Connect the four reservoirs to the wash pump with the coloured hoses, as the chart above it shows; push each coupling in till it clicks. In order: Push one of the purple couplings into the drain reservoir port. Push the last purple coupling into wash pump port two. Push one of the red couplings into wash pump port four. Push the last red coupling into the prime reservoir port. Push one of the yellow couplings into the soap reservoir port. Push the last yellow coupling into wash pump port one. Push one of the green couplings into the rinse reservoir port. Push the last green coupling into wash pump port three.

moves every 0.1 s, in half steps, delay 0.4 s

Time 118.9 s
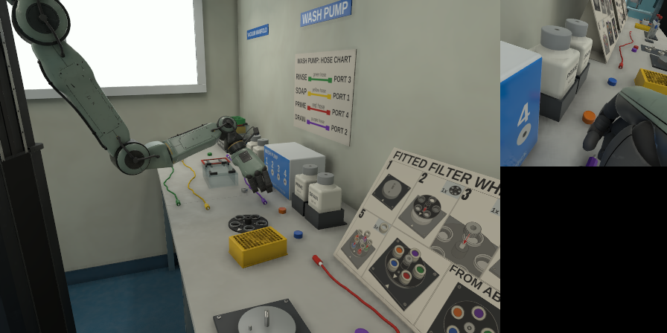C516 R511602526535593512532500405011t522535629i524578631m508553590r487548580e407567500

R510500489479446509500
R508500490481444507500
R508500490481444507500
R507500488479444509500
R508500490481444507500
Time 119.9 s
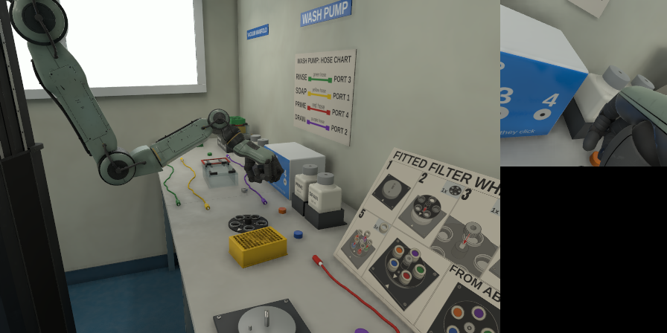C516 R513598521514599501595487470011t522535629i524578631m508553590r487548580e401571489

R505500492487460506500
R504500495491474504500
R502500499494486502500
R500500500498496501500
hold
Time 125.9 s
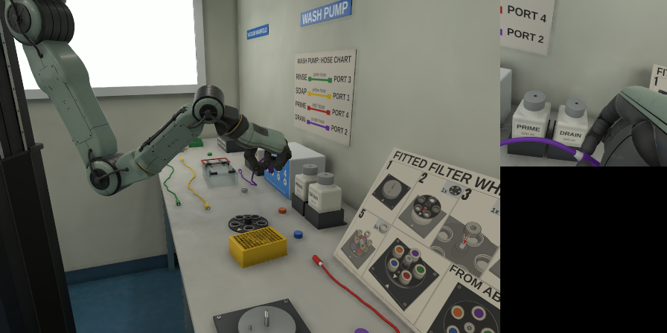C516 R513569471512592537599488499001t522541628i524569630m508554575r486552567e407569466

hold
hold
hold
hold
hold
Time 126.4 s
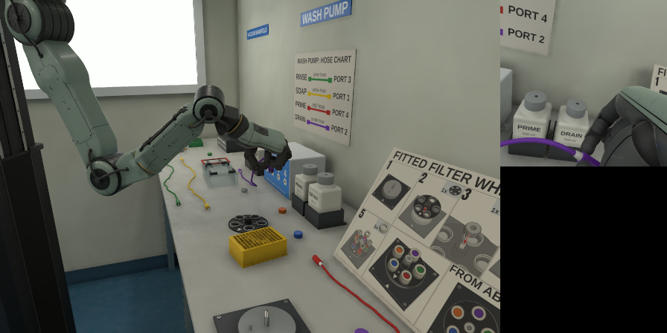C516 R513569472512592537599488499001t522541628i525569630m508554575r486552567e407569466

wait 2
R499498487504500500500
R500494471507502500500
R501490447514504500500
R502488425521506499500
R502486406523506499500
R501482395526506500500t502506498i501494497
R501480395531508499500t502507497i501493496
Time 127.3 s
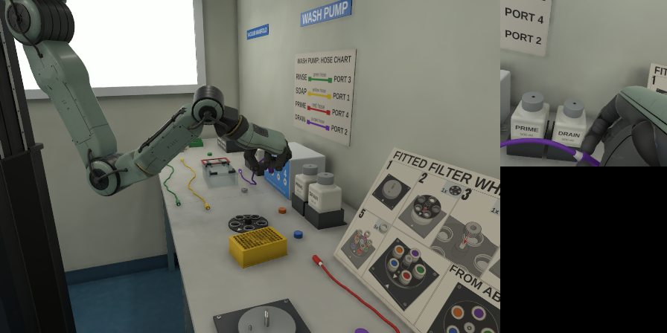C516 R513568468512591541599488498001t522541628i525569630m508554575r486552567e408568463

R503476401533510500500t502509497i501492496
R510466422533510500500t502510496i502491495
R515458450535512499500t501508497i501492496
R519456493535512499500t501507497i501493496
R522458534535512499500t501505498i501494497
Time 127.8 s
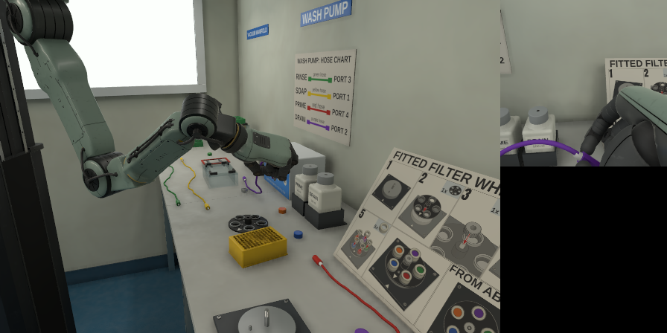C516 R514564445515579559599488490001t522541628i525569630m508554575r486552567e411565451

R527464568533510500500t501504499i501495498
R530474588532510498500t501505498
R533484593531510499500
R540492591531508499500t501507497i501493496
R547502588529508498500t502508497
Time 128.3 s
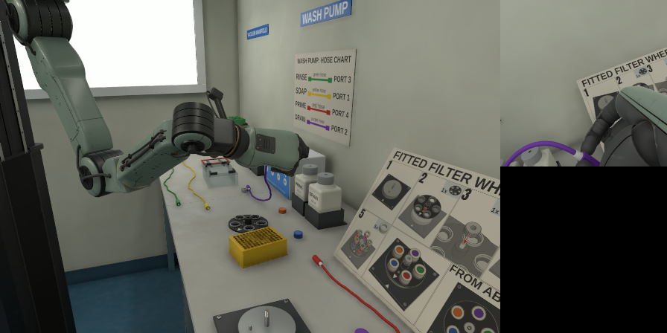C516 R519551439524553582597494475001t522541628i524569630m508554575r486552567e413562446

R554514584528510499500t502509496i502491495
R561522580526510500500t502510495i502490495
R566532574525508498500t502511495i502489494
R568544565521506499500
R567554557514506500500
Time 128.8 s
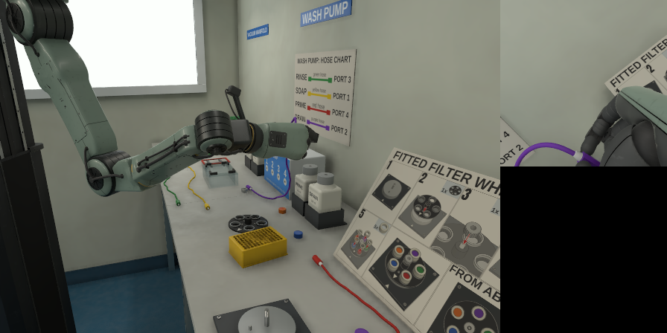C516 R531547464531528591595502467001t522541629i524569630m508554575r486552567e412565458

R557558544510506501500
R545556533
R530544521
R516530511500502500500
R508516502
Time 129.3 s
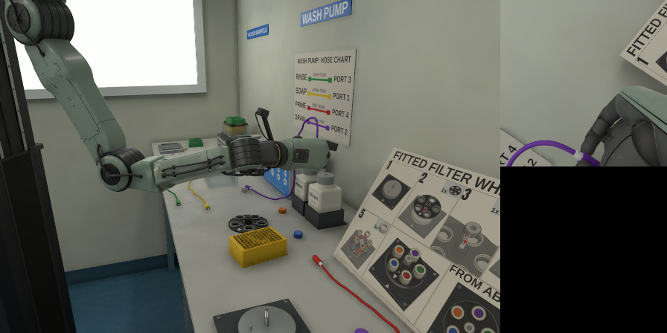C516 R549557482535510593593509464001t522542628i524569630m508554575r486552567e419563464

hold
R500500500t502509496i502491495
Rt501506498i501495497
Rt501504498i501496498
hold
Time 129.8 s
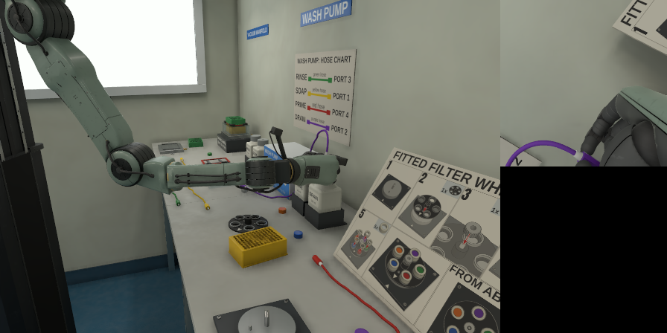C516 R555566486536508593592509463001t522542628i524569630m508554575r486552567e422562464

R501500497i501495498
hold
hold
hold
R498508501
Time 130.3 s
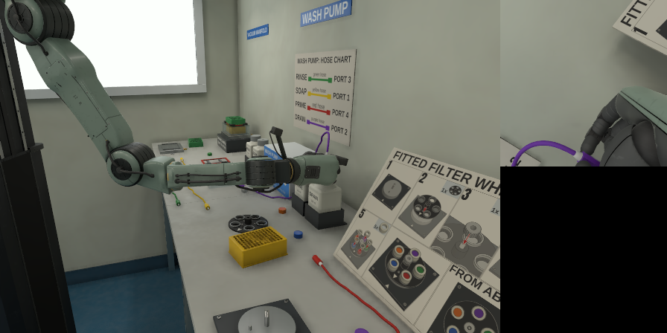C516 R555566486537509593592509463002t522541628i525569630m508554575r486552567e422562465

R499514503
R501518502
R500518500
R500516500
R501512502
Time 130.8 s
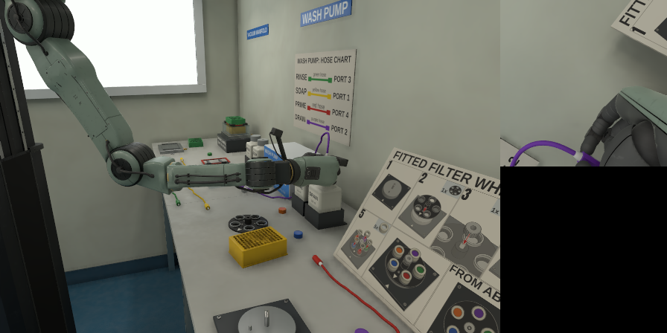C516 R555567486537509593592509463002t522541628i525569630m508554575r486552567e422562464

R501510502
R498512501
R500510500
R500510500t501506498i501494497
Rt501508497i501493496
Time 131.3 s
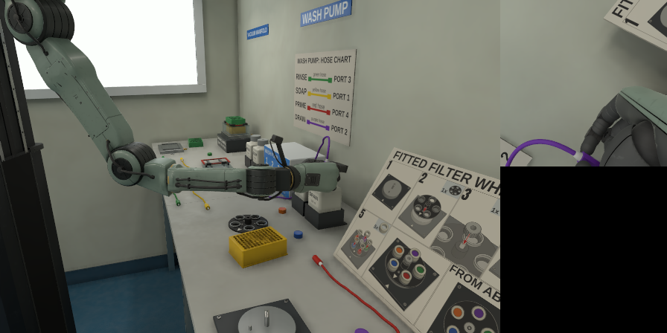C516 R555571487537508593592509463002t522541628i525569630m508554575r486552567e422562465

Rt501509497i501492496
Rt501510496i502491495
Rt501511496i502490495
Rt501513494i502487493m500500501
Rt502518491i503483490
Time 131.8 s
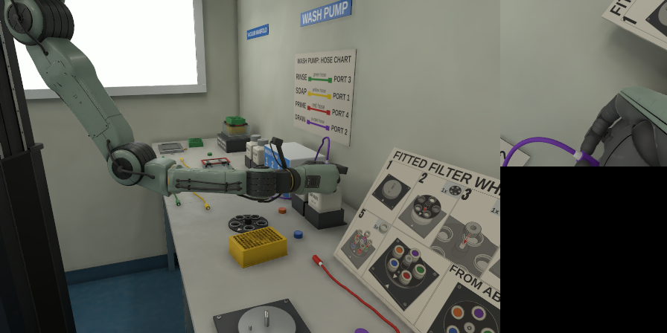C516 R555572486537509593592509463001t523541628i525569630m508554575r486552567e423561464

Rt502519490i504482489
hold
R497506499
R497510499
R497514499
R496520500
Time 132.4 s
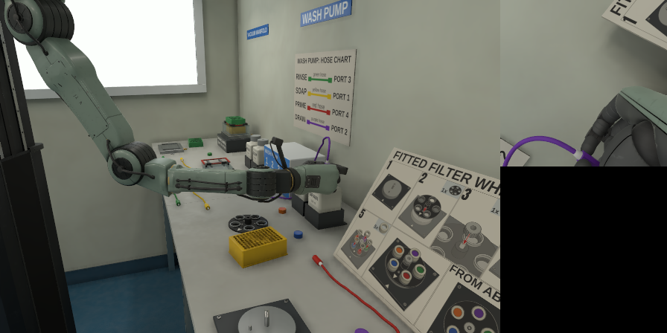C516 R555572486537509593592509463000t523542628i524569630m508554576r486552567e423561464

R496526500
R497530502
R495532503499500503500
R495528503
R496526505
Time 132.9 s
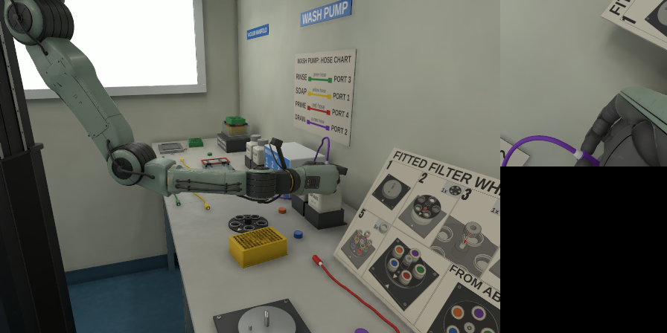C516 R555573486537508593592509463000t523543628i524569630m508554576r486552567e423561464

hold
hold
R498518504
R497512502501500502500
R498506501
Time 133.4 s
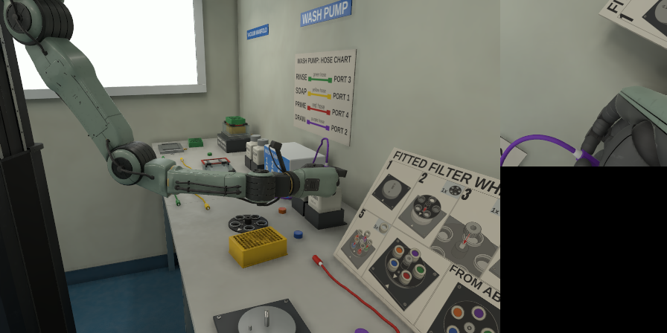C516 R555574486537509593592508462000t524543628i525569630m508554576r486552567e423561464

R500500500500500500500t501514493i503486493
R498500501t501505498i501495498
Rt501500500i499500500
Rt500499500i498500500
R501500502i499500500
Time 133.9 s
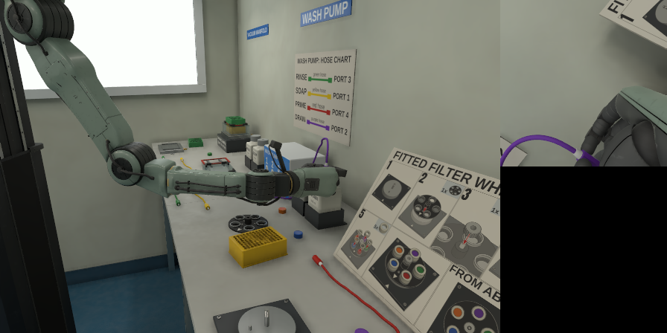C516 R555574486537509593592508462000t523543628i525569630m508554576r486552567e422562465

Rt501499499i500500499
Rt501497499i500503499
Rt500493502i499507500m500499504r500498503
Rt499493501i499508500m500499507r501497507
Rt499497501i499505501m500500506r501497508
R499500498i500501500m500499508r501498508
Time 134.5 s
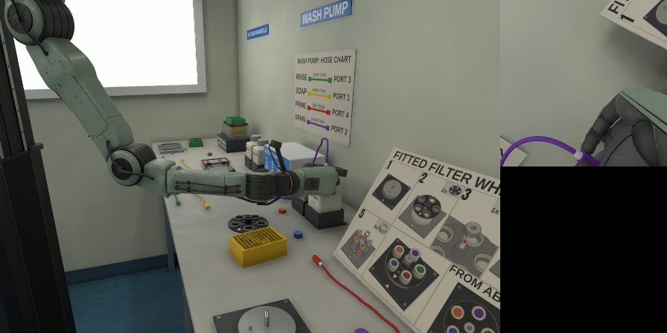C516 R555574486537509593592508462003t523540628i524571630m508554576r486552567e422562465

R497500492m500501507
R494498487i500499500m500500506r500500504
R488496477m500500505
R476492466m500499502
R455486460497496499500
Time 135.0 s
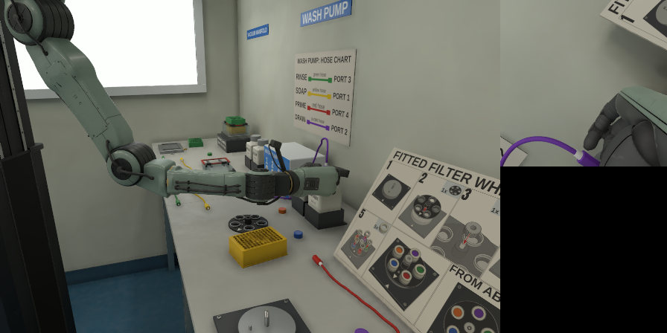C516 R555574486537509593592508462012t522535629i523578630m508553585r487548577e422562464

R435484461491492497500m500500499
R417484478480486494500
R406486501471478492500
R410494534463470491500
R421504563457464489500
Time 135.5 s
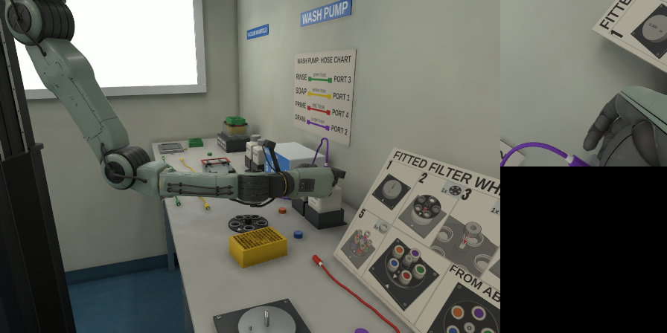C516 R547572478536511593593507464011t522535629i523578630m508553590r487548580e415565462

R438514588455462489500
R450520603454462487500
R458524613454464487500
R465524615455464489500
R466524617453464490500
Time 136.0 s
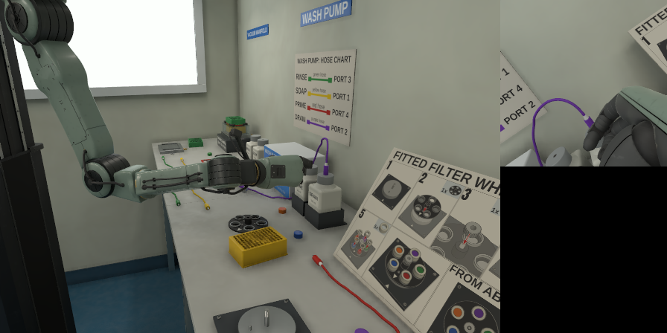C516 R523572485516539590599490487011t522535629i523578630m508553590r487548580e404570465

R466524617454464487500
R464528618454464487500
R464532618455464489500
R464538614455466489500
R467546607457468489500
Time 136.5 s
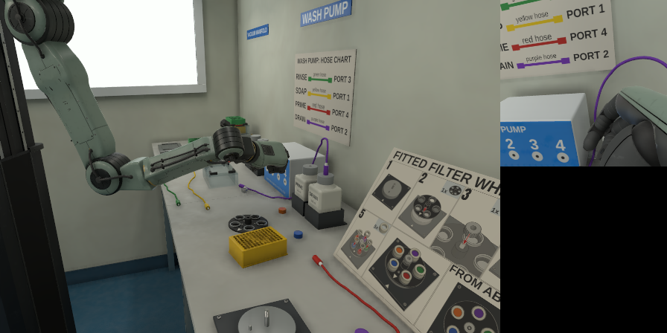C516 R512579512497572570596483522011t522535629i523578630m508553590r487548580e404570472

R470550593466474491500
R475550576474480493500
R481540552484486494500
R489526531493494497500
R494512513
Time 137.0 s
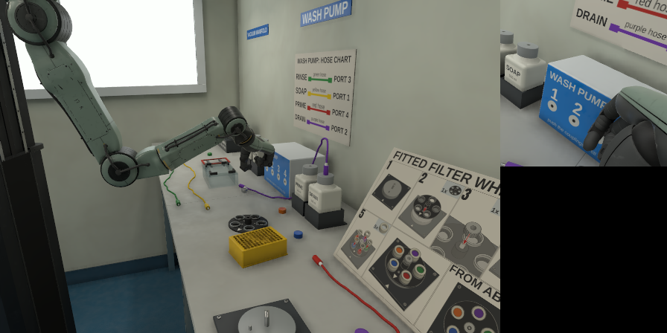C516 R502591542489595530581491558011t522535629i523578630m508553590r487548580e408569485

R498504504500500500500
hold
hold
hold
hold
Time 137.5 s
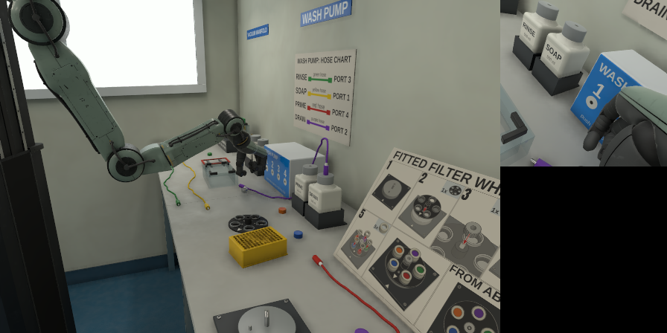C516 R498600554490598515574497568011t522535629i523578630m508553590r487548580e408568491

R501498497
R502498496
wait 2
R499500498
hold
R498504501
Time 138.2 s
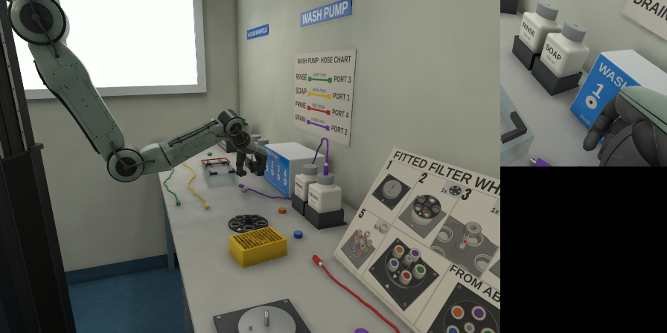C516 R498600554490598515574497568011t522535629i523578630m508553590r487548580e408568491

R494510506
R489522512500502500500
R483536518502504499500
R480548520501504497500
R483550518
R489546512500502500500
R494538506
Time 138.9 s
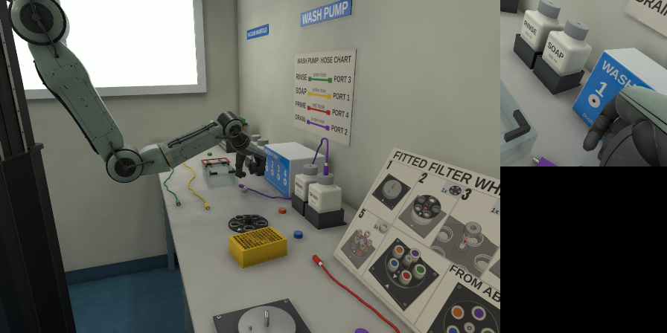C516 R497602555491598515574497567011t522535629i523578630m508553590r487548580e406569491

R498526501
R500514500
R500506500
R500506500
hold
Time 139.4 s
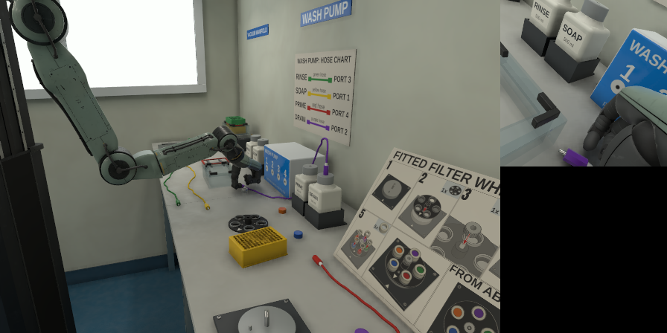C516 R493616559491598515575497566011t522535629i523578630m508553590r487548580e401570490

Rt499501500i500499500
Rt500504500i501495500
hold
Rt500504501i501495500
Ri500495500
Ri500495500
Rt499502500i500495500
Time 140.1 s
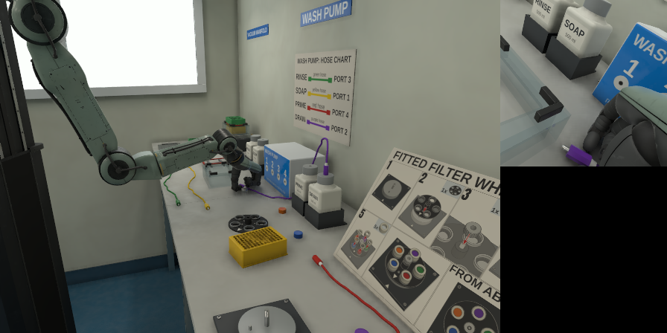C516 R493616559492598515576496565008t522537628i524575630m508553590r487548580e401570490

Rt500499500i501499499
Rt500504498i501495497m500500497r500500497
Rt501508496i502492495m500499496r500500496
Rt501509496i501491495
Rt501511496i502490495m500500496r500500497
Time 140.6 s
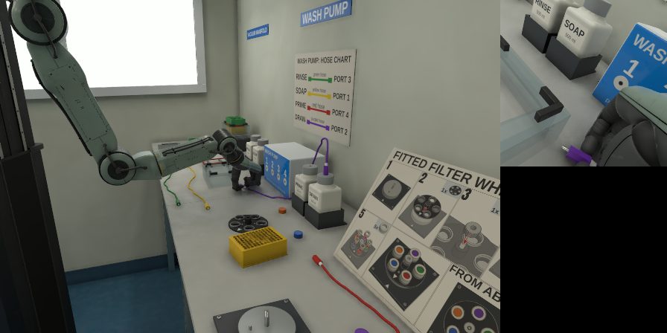C516 R493616559492598515576496565002t523539628i524569631m508553590r487548580e401570490

Rm500500496r500500497
Rm500500496r500500497
Rm500500496r500500497
R502502499m500500496r500501497
R501492497502502499500
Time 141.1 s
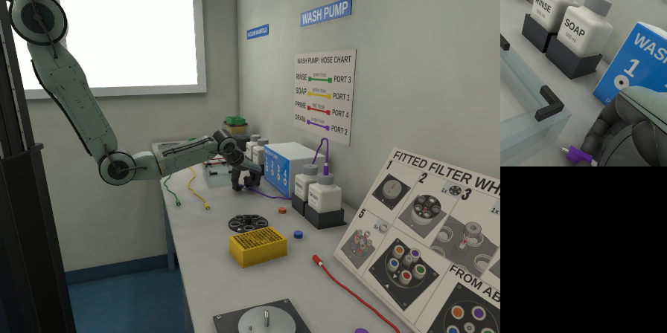C516 R493617559492598515576496565000t523540627i525568629m508552585r487549575e401570490

R499476498503506498500i501490495m500501497r500501497
R499458498506512498500t501506498i500493497
R496444498508520502500t501503499i500496498m500501498r500501498
R496436498510528508500t501504499i500495498m500501498
R498434497509536513500t501506498i501494497m500501499r499502499
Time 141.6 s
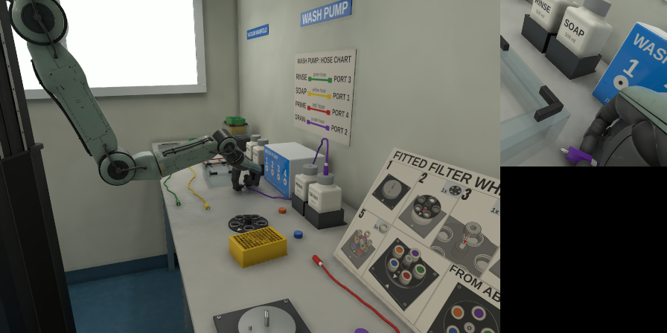C516 R493616559492598516576496565000t522541627i526568630m508552579r487549571e401570490

R498438497510540515500t501507497i501493496
R496440498511540514500t502508497i502492496
R495442496511540514500t502509496i502491495
R497444495513540513500t502511496i502490495
R497444495515540512500
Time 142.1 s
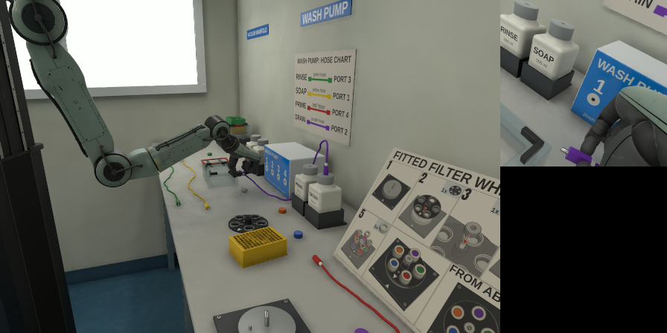C516 R493601559492597525589495546002t522540628i524568630m508554576r487551568e398571490

R495446496515540512500t502511496i502489495
R495448496515540512500
R495450496516540511500
R497458495515540509500
R500472493512540511500
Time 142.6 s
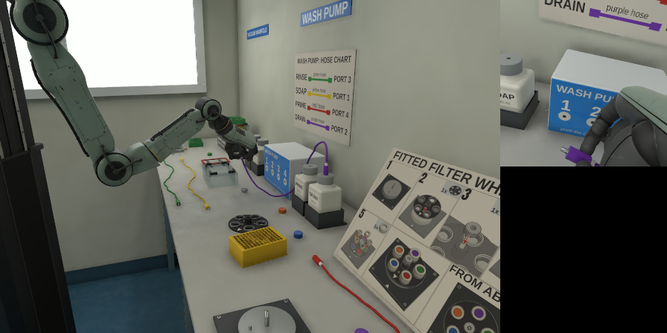C516 R492583558494591542600505505001t522541628i525568630m508554576r486552568e398571491

R503494493510540515500
R506514494507538519500
R507530496504538521500
R508538497500538522500
R509544499499540520500
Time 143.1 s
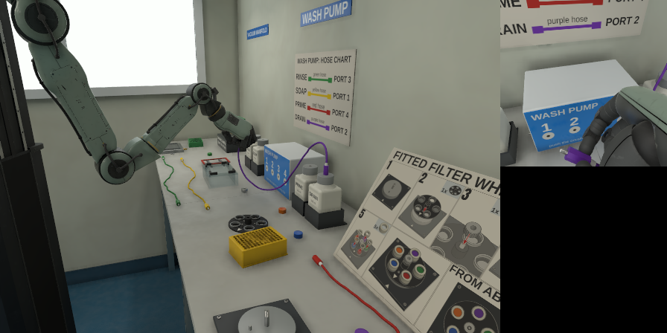C516 R491572557503584554595515471001t522541628i526568631m508554576r486552568e399570493

R509544499497540521500
R510542501496540519500
R514540503492540517500
R518540505488538518500
R524538508486536519500
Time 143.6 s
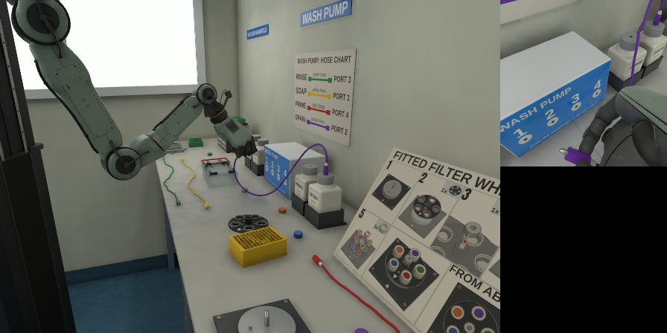C516 R493581556508583555573533440001t522541628i526568631m508554576r486552568e402569498

R531536511483530518500
R535532513483522518500
R528524510485512514500
R520514506491506508500t504511495i501489493
R508506502496502505500
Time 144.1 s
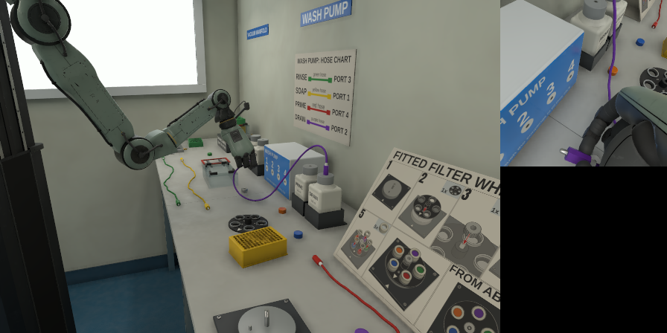C516 R498592556512589544539537416001t522541628i526568631m508554576r486552568e412563507

Rt503509496i500490494
Rt502506498i500494497
Rt501505499i500495498
R501500502
hold
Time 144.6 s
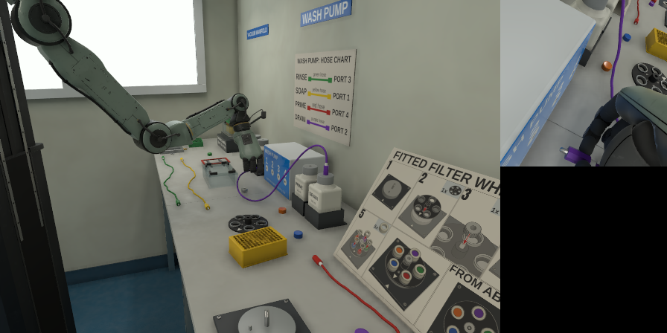C516 R504599558506594533524531408001t523541628i526567630m508554576r486552568e422554515

R503500501
R507506500
R516510502
R522514505499498503500
R526516507t501507497
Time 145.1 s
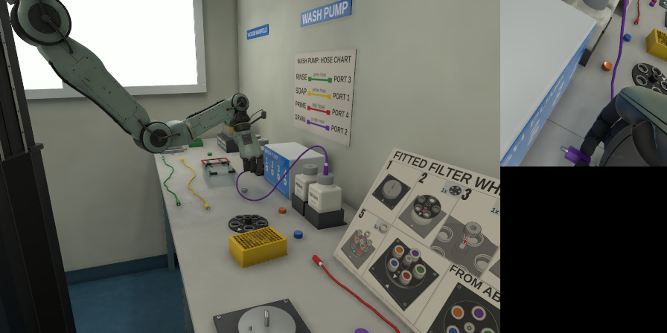C516 R504599558506594533525531408002t523540629i524568631m508554576r486552568e422554515

R526514507
R522506505t501508496i501493496
R514502503t502509496i502492496
R511500502t501508496i501493496
R511500502t501505498i501495498
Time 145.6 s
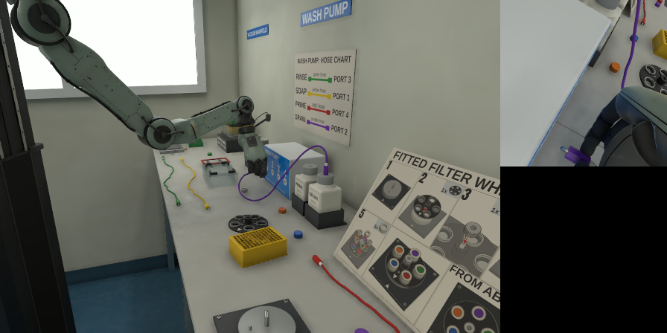C516 R509602560504594533525531408002t523540629i524568631m508554576r486552568e427549517

R508502502
R508500502
R507500503t502507497i501494496
R506500501t502508497i501493496
R506500501t503509496i502492495
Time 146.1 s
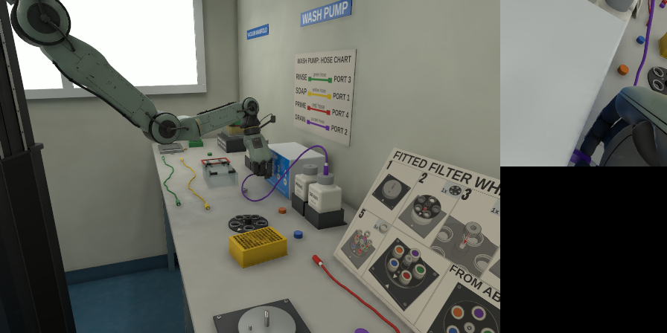C516 R513603561504594533525531408002t523540629i524568631m508554576r486552568e430547519

Rt503510495i502491495
Rt503511495i502490495
Rt503516493i502485492
Rt504519490i504482489
Rt504519490i502481488
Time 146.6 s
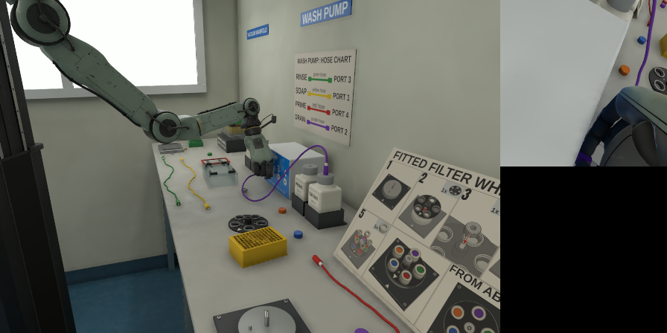C516 R514603561505594533525531408001t523540628i525568630m508554576r486552568e430546519

R504496507i499480487
R503498505i504481489
R506498506499506503500i504481489
R510498505500510504500
R514498507500510504500
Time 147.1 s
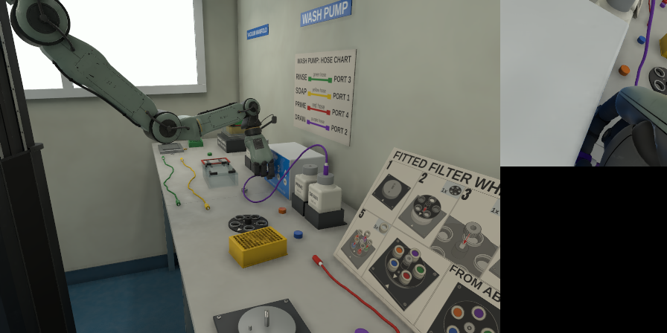C516 R514603561505594533525531408000t522542628i524568630m508554576r486552568e430546519

R518500510501508502500
R521500510
R523498509
Rt503518491
R513498506500500500500
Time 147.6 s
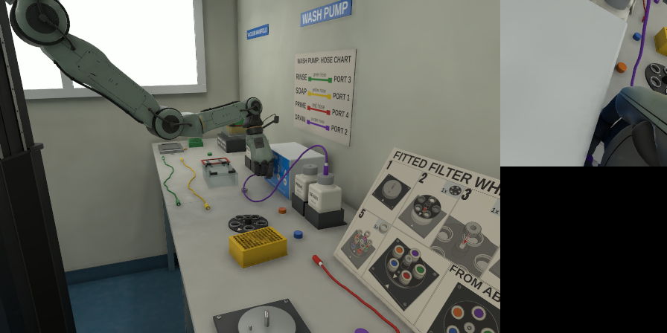C516 R514603561504594533519531407000t521542628i524568630m508554576r486552568e433543520

hold
hold
R509498503
R507498503
R503500501500500500500
